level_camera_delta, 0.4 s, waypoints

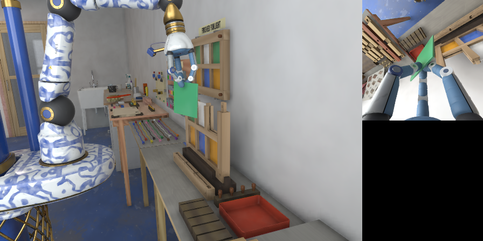R 7 58 767, 12 98 -16, 72 2 69, 0, tips 0 -10 146, 5 4 145, -5 4 145. Base. Camera 1263, -1 22 97, 100 4 0

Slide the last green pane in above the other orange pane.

R565475573497534497538t500528480i469480469m532480468 B500500500
